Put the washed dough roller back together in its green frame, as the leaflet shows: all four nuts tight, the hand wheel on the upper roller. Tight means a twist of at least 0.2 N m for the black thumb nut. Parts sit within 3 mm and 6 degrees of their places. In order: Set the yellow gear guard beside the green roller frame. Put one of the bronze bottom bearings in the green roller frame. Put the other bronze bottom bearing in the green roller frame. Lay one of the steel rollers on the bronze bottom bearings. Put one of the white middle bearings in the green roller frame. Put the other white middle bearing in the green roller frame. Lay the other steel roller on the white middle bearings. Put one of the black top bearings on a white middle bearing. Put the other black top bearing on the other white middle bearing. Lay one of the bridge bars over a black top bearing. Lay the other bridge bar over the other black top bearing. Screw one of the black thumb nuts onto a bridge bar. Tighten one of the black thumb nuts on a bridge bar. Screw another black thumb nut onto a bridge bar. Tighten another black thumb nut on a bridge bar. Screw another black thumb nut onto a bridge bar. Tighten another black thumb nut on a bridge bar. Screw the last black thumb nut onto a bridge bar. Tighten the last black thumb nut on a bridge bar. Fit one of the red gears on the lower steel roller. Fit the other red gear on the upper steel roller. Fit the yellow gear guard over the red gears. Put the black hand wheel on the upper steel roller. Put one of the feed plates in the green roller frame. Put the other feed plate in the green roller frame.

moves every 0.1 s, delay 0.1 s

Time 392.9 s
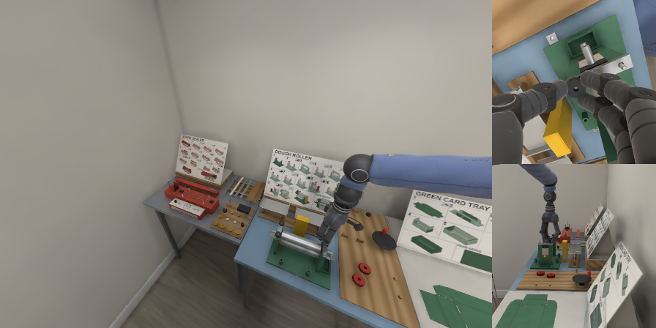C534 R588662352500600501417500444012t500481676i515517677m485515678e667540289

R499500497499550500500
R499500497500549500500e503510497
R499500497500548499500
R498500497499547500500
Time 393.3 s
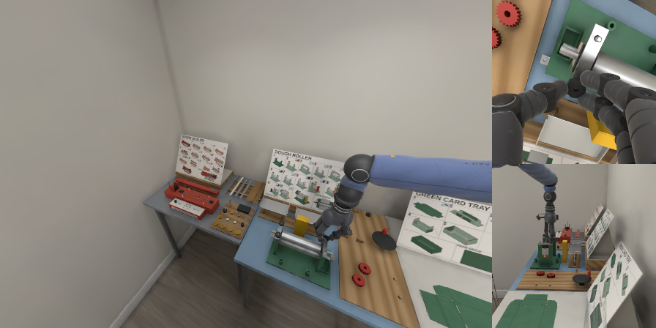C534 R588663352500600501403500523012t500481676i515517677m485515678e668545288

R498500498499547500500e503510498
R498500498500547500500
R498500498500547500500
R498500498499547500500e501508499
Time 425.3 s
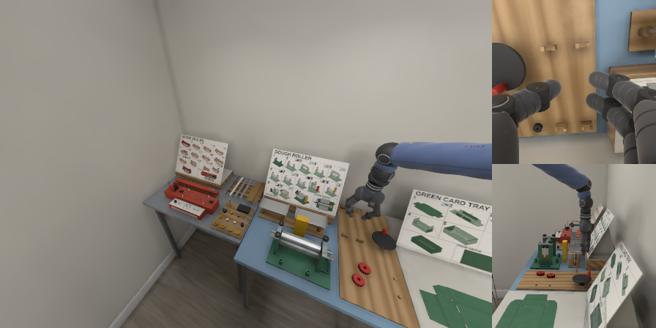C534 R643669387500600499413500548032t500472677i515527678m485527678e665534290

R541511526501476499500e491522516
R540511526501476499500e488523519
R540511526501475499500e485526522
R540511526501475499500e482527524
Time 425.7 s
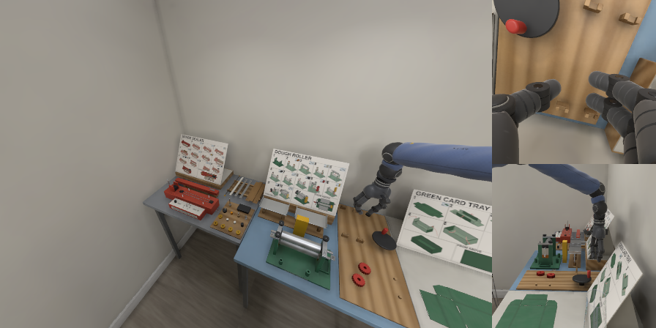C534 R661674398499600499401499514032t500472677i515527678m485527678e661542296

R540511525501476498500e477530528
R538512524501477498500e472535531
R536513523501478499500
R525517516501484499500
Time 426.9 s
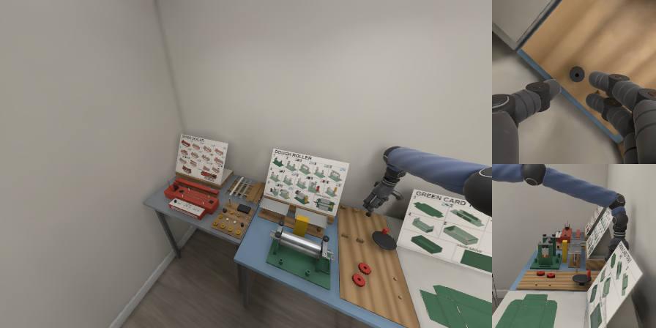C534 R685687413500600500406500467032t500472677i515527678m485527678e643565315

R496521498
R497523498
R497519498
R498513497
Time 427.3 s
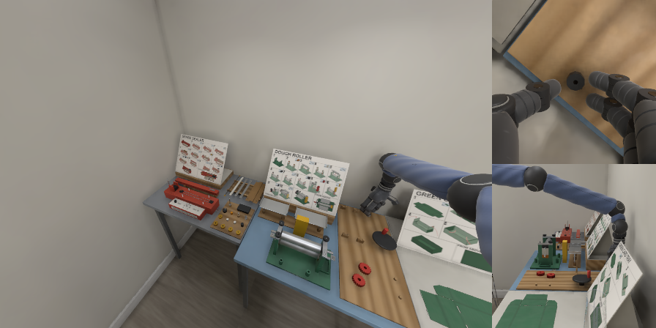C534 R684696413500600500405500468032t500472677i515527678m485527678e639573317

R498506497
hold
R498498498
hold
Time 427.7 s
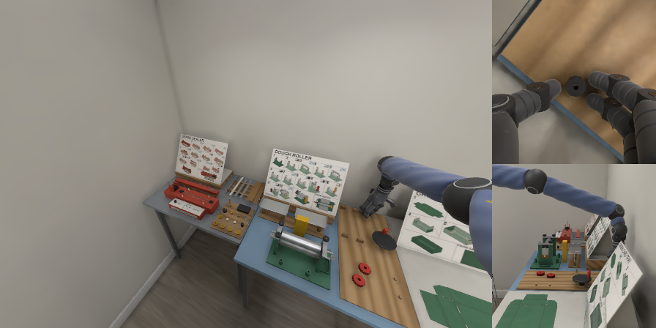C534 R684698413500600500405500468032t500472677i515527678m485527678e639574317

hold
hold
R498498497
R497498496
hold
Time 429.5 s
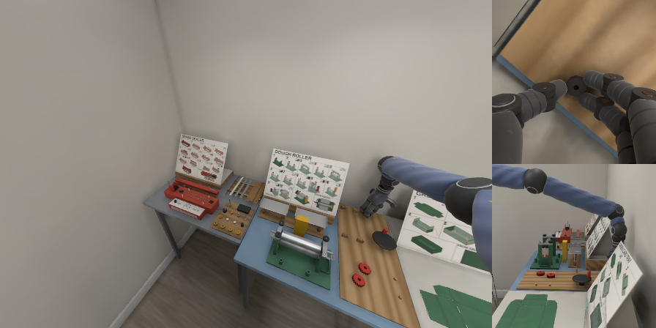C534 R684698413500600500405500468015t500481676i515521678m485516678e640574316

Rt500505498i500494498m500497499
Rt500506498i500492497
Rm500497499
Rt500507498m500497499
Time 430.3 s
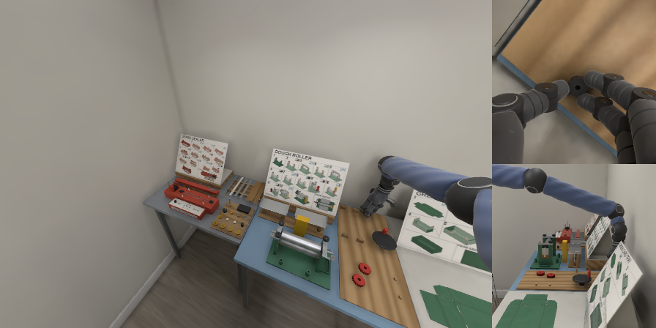C534 R683697413500600500405500468013t500482676i515521678m485514677e640574316

R499477497
R499481496t500507497i500490497m500498499
R498489498
Rt500508497
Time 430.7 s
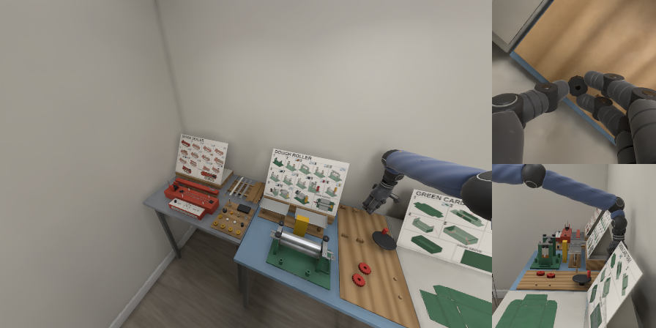C534 R684689413500600500405500468012t500483676i515522678m485514677e644567314

hold
hold
R490495492500493500500
R481492485500484500500
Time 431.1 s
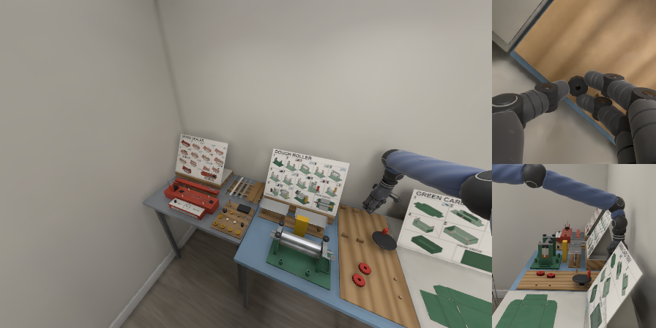C534 R682689412500600500407500464012t500483676i515522678m485513676e645565312

R475489478501476500500i500489496
R469488475500470500500t500509497i500488496m500498500e525481477
R467486475500468501500
R466487475499467501500
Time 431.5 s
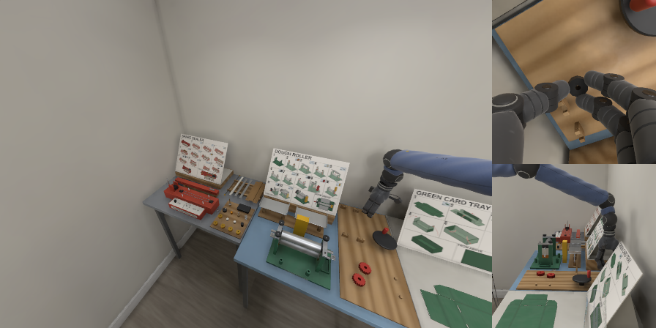C534 R670683403501600501429501430012t500483676i515522678m485513677e658552301

R467485475499467501500
R466487475500467501500e512485485
R468487475500467501500e513492484
R467487474500467501500e511490485
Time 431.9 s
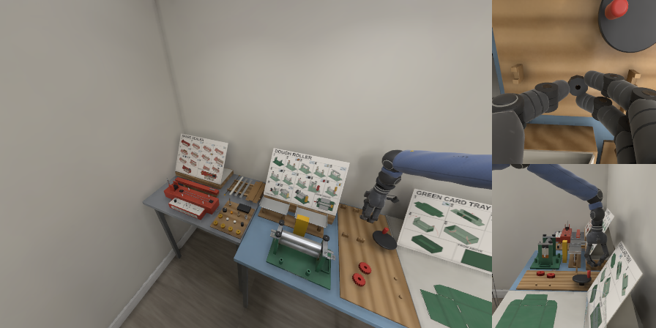C534 R657680392500600501471501404012t500483676i515522678m485514677e665545292

R467488475499467500500
R467486475499467500500
R466486476499467501500e508496488
R467487475499467501500e509499487
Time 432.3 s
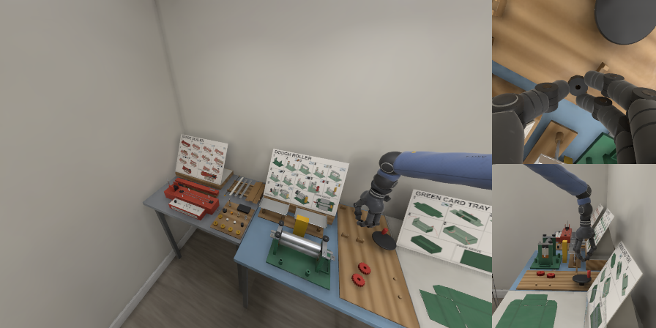C534 R643675381500600501520501402012t500483676i515522678m485514677e668538286

R467487474500467501500e505490490
R467486475500467500500
R466487475499467500500
R466487476499467500500
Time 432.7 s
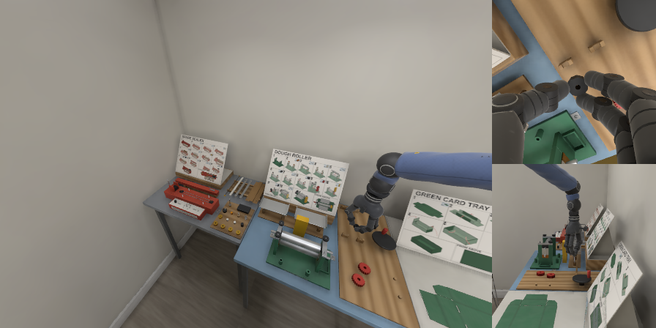C534 R629670370500600501565501424012t500483676i515522678m485514677e670532283

R467487475499467500500
R467487475499467501500
R467487474499467501500
R468487475500468500500e503499495
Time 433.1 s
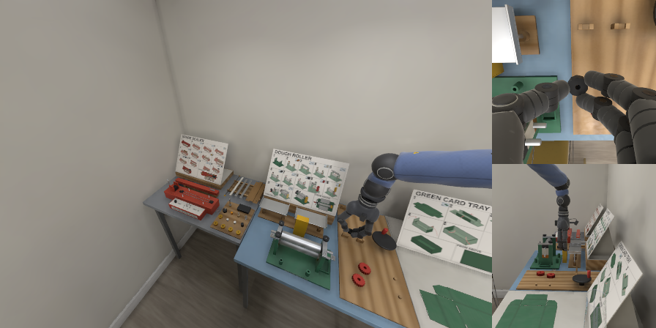C534 R616665360500600501594500465012t500483676i515522678m485514677e669525281

R467487476500468500500e503502496
R467488475499468501500e498495500
R467487475499467500500
R467487476499468500500
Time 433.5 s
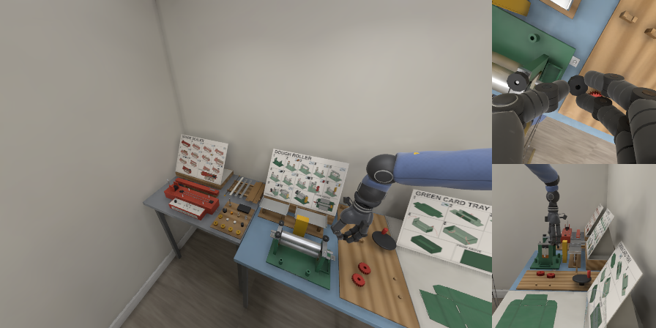C534 R604661350500600501600500507012t500483676i515522678m485514677e669523281

R466487475499468500500
R467488475499468500500
R468489475500468501500e491487505
R471492477500470501500e492489505
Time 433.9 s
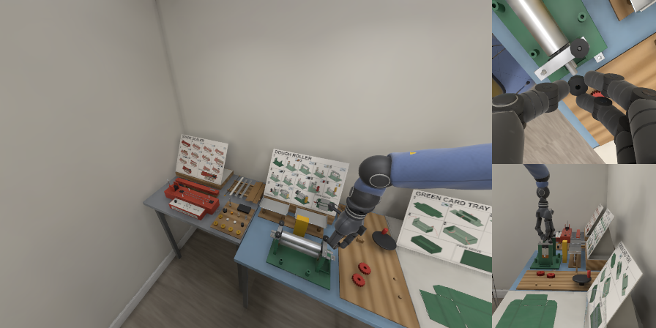C534 R590656340501600501585499553012t500483676i515522678m485514677e666517283

R478501484499478500500
R486510491499488500500
R493509496499495501500t500507497m500499500
Rt500505498i500490496m500501500
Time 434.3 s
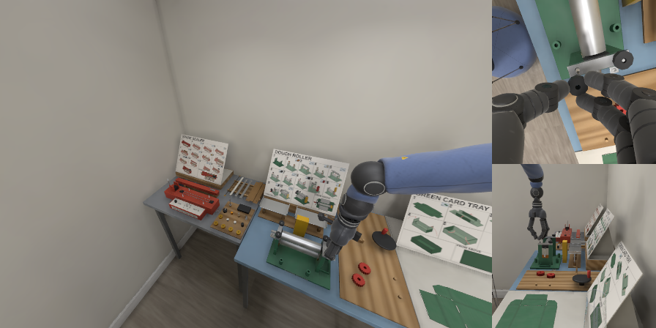C534 R583658334500600500566500575012t500483676i515522678m485514677e662516287

R499499499
Ri500490497
hold
hold
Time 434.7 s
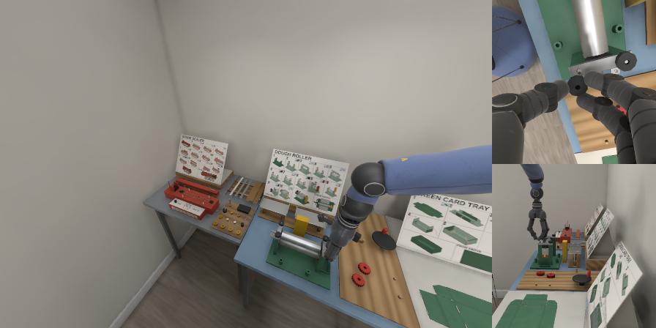C534 R582658334500600500566500575013t500483676i515521678m485514677e662516287

hold
R499499501
R499499501t500507498m500499500
Ri500489496
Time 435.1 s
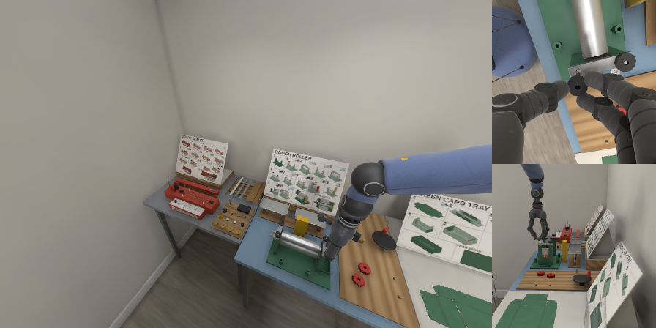C534 R583658334500600500566500575013t500483676i515521678m485514677e662516287

Rt500507497
hold
R497500501
R494501505
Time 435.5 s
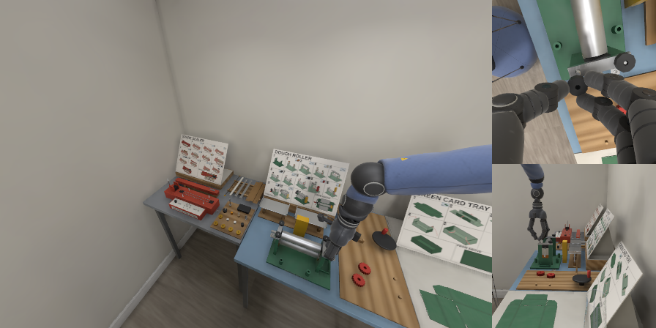C534 R582658334500600500566500575012t500483676i515521678m485514677e662517288

R493503506501500499500
R495504504
R498504501
R499504499500500500500
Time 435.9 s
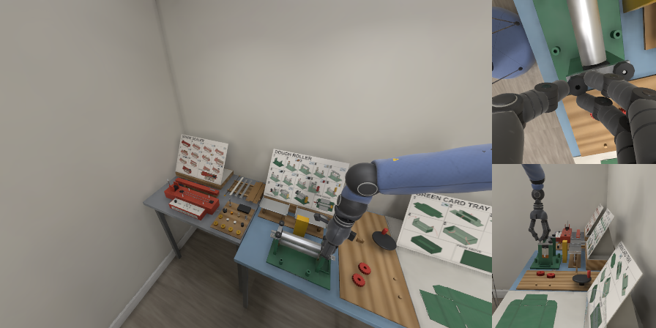C534 R581660336500600500566499575012t500483676i515521678m485514677e660517290

R499504499
hold
R498500500
hold
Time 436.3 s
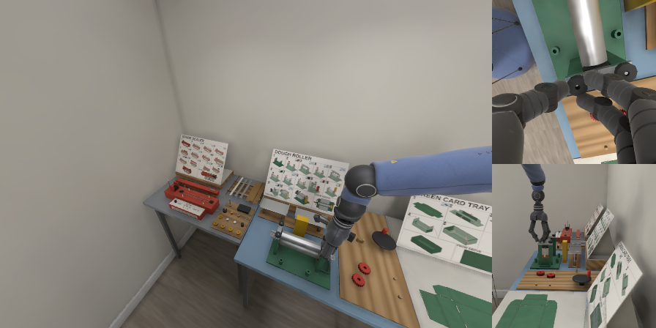C534 R581662336500600500566500575012t500483676i515521678m485514677e660519291

hold
R498501500
R498504501500502500500
R497503502500511500500
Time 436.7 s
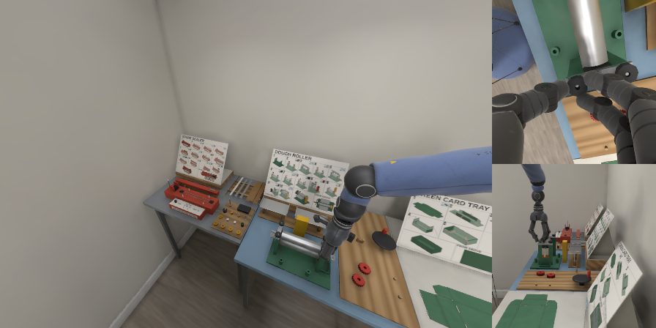C534 R581663336500600500566500575012t500482676i515521678m485514677e660519291

R497501502500523500500t500509497i500489497
R497501502500536500500t500510497m500499500e502508500
R498501502500545500500
R498501503500549500500
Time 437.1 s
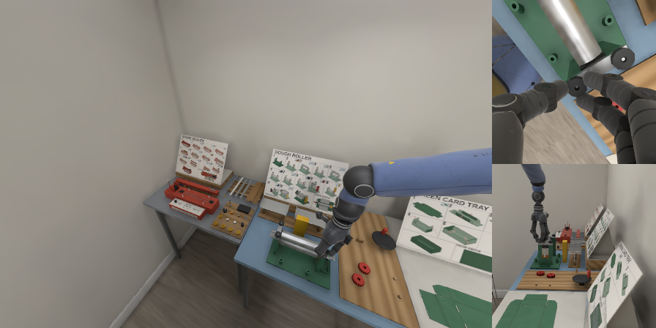C534 R580663337500600500590500543012t500482676i515520678m485514677e661521292

R499501503500550500500e505511498
R499501503500550500500
R500501503500549500500
R501501502500550500500e506512496
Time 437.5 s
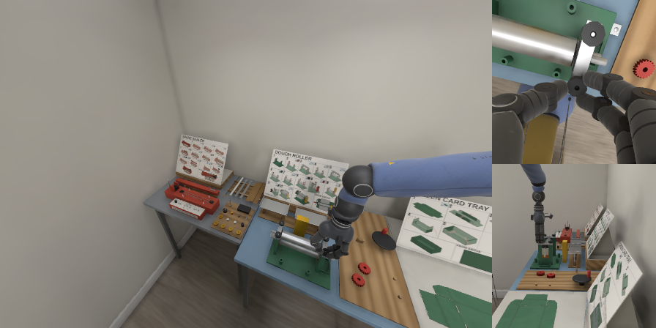C534 R580663337500600500596500471012t500482676i515520678m485514677e662525292

R501501502500550500500
R501501502500550499500e504508498
R502501501500550499500
R502501501500549500500
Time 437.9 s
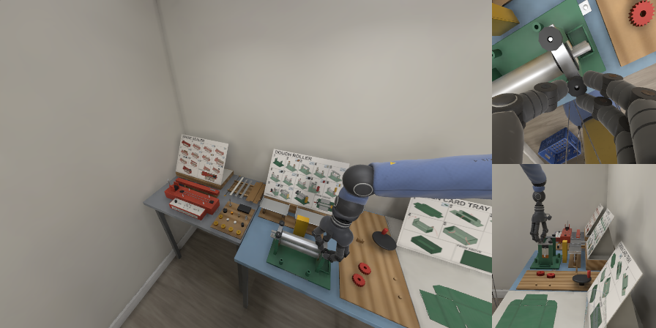C534 R580663338500600500543500410012t500482676i515520678m485514677e664529290

R502501500500549500500e505511496
R503501499500550500500
R502501499499550500500
R502501498499550500500e504509497
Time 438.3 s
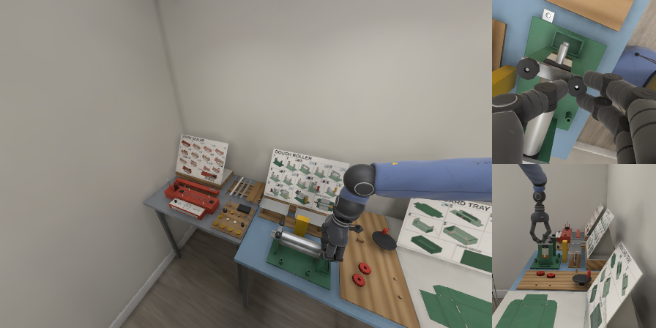C534 R581663338500600501480501402012t500482676i515520678m485514677e666532289

R502501497499549499500
R501501497500550499500
R501501496500550500500e505511495
R500501496499549500500e505508496
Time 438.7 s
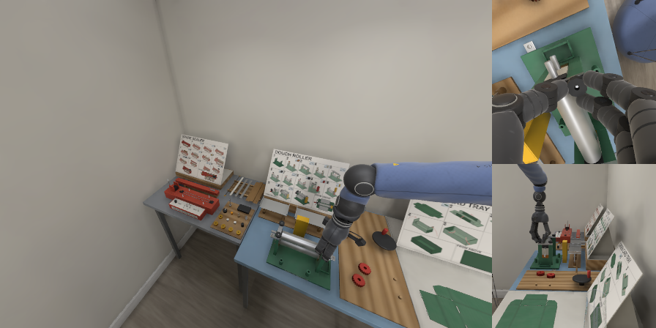C534 R581663338500600501414500449012t500482676i515520678m485514677e668536288

R500501496499547500500e502508498
R499501496499547500500e503509497
R498501496499548500500e505510496
R498501496499548500500e504510497
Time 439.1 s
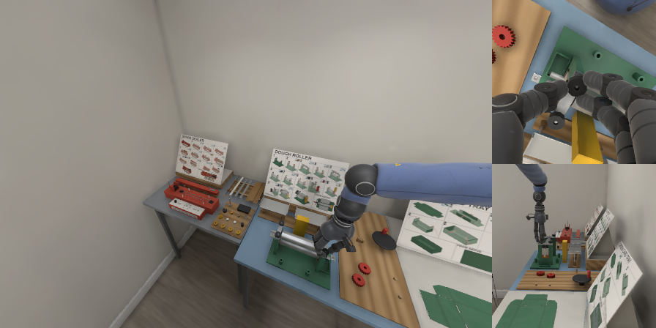C534 R582663338500600501401500516012t500482676i515520678m485514677e668538287

R497501496500548500500e504510497
R497501496500548500500e502510498
R496500497499548500500e503510498
R496500497499547500500e503510498
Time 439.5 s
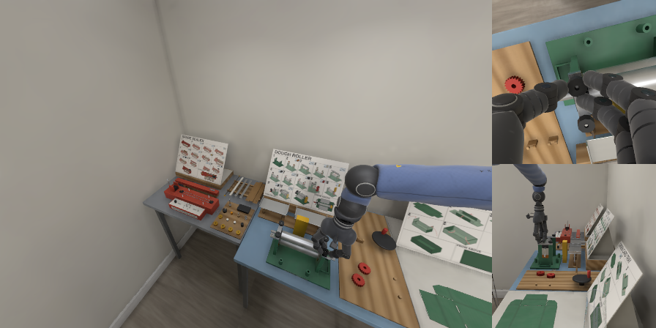C534 R582663337500600501436500577012t500482677i515520678m485514677e669541287

R496501498500547500500e504510497
R495501498500547500500e503507498
R495500499500540500500e499494501
R495500500500531500500e496488503
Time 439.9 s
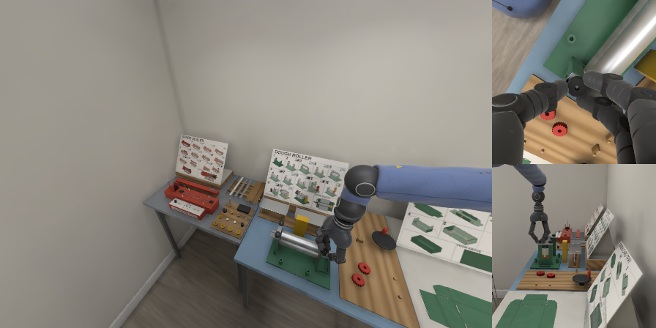C534 R581663336500600501490499599012t500482676i515520678m485514677e669543287

R496500500500519500500e498493501
hold
hold
hold
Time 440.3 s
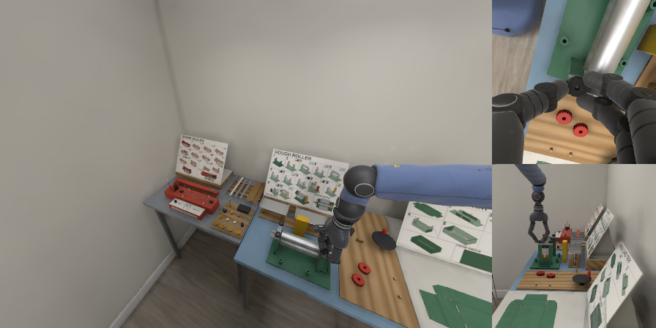C534 R581663336501600500512499599012t500482677i515520678m485514677e668539288

Rt500506498i500494498m500499500
Rt500501500i500499500m500499500
Rt500499500i500501500m500501500
R497499501500499501500t500497500i500503500m500503500
R497499500500489501500t500497500i500504500m500505500
R497499500500476500500t500494500i500505500m500510501
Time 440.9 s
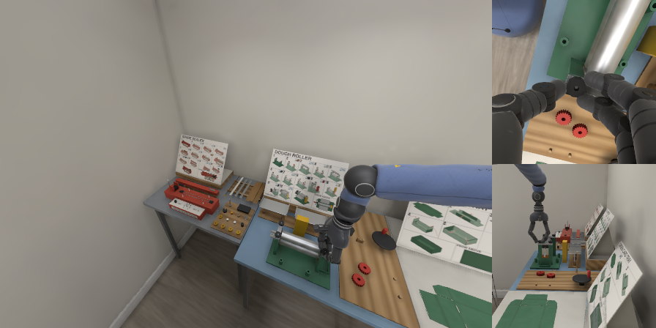C534 R581663337500600500510500600017t500479677i515522678m485515677e668539288

R498499500500464499500i500502500m500510501e500495500
R499499500500455500500m500509501
R500499500500452500500m500503500e502495497
R501499500500452500500
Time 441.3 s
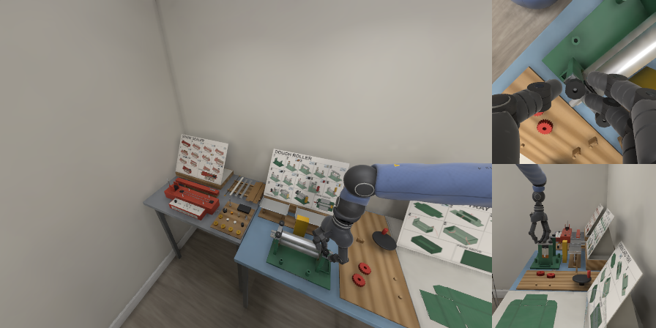C534 R581663337500600500454500589030t500473677i515525678m485526678e668538288

R500499500500452500500m500498500e498493500
R499499500500451500500
R499498501501451500500m500499500e499493499
R499498501501451500500
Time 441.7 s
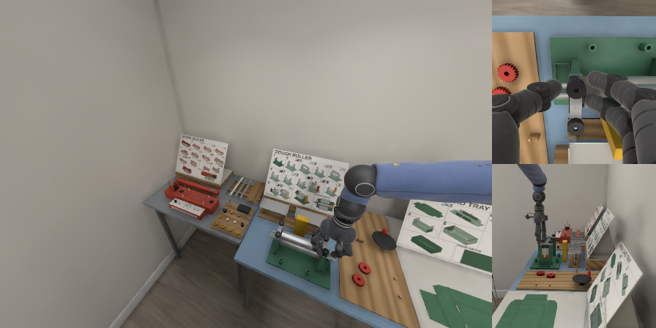C534 R581663337500600500404500528029t500473677i515525678m485525678e666534288

R499498501500451500500
R498499500500451499500e499495501
R498499500501451500500e496490501
R498499500501452500500
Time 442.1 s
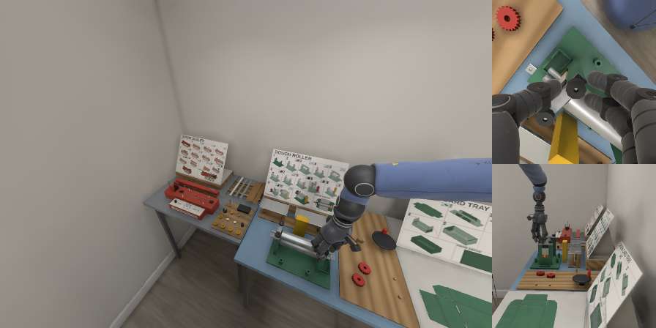C534 R581663337500600500410500456029t500473677i515525678m485525678e665530289

R498498501500451500500
R498499500500451500500e498494501
R498499500500452500500
R497499500501451500500
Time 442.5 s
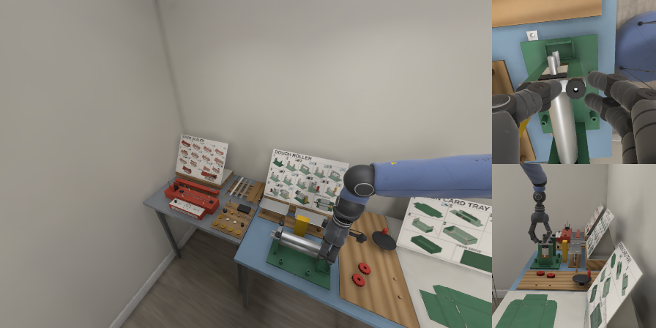C534 R581663338500600500463500407029t500473677i515525678m485525678e663527290

R498499499501451500500e497493500
R498499499500451500500
R497498500500452500500
R498499499500452500500e497494501
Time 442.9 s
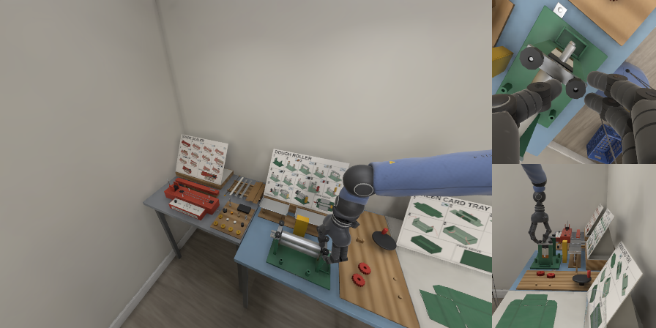C534 R581663338500600500534500406029t500474677i515525678m485525678e662523291

R498499498501452500500
R497498499501451500500
R498498499500451500500e495492502
R499499498500452500500
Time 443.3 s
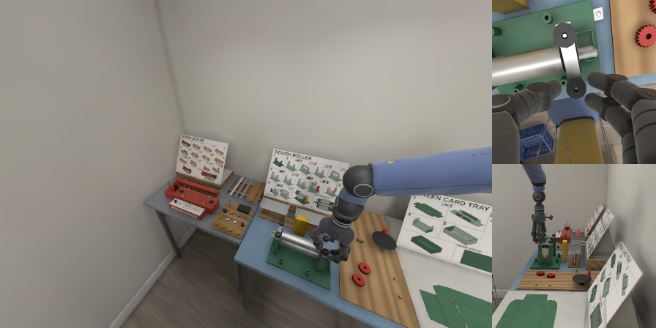C534 R580663338500600500584500445029t500474677i515525678m485525678e660521292

R498499498501452500500
R499499498501459500500e498493499
R499498499500468500500
R498498500500481500500
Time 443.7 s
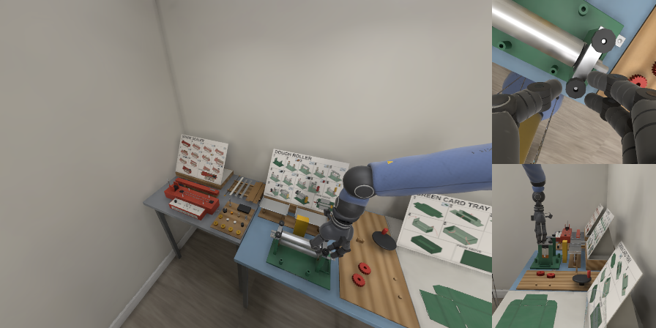C534 R580663337500600500600500508029t500474677i515525678m485525678e658517293

R498499499500492500500
hold
hold
Rt500503500i500498500m500497500
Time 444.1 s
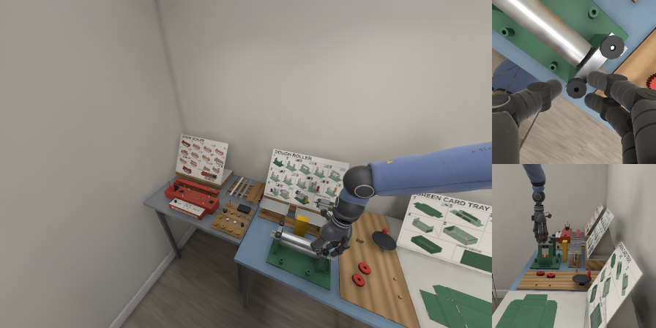C534 R580663337500600500598500520029t500474677i515525678m485525678e658516293

R498498500t500506500i500495500m500495500
Ri500495500m500495500
R499498500500502500500t500506500i500495500m500495500
R499499500500512500500t500506500i500495500m500495500
R499499500500524499500t500501500i500495500m500499500
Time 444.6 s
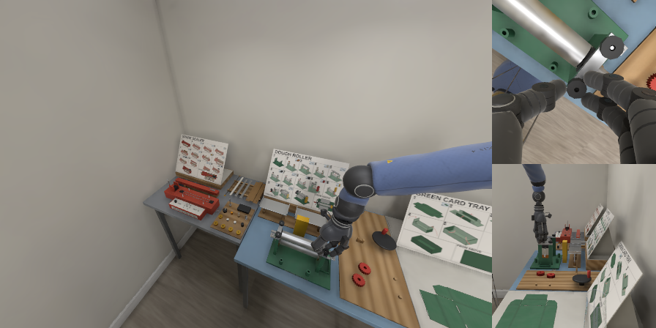C534 R580663337500600500598500519018t500479677i515520678m485520678e658516293

R499499500500535499500t500504498i500498499m500497499e504507499
R499499500500543500500t500510496i500495498m500493497
R499499500500548500500t500514494i500492496m500490496e507510496
R499499500500549500500t500514494i500491496m500490496
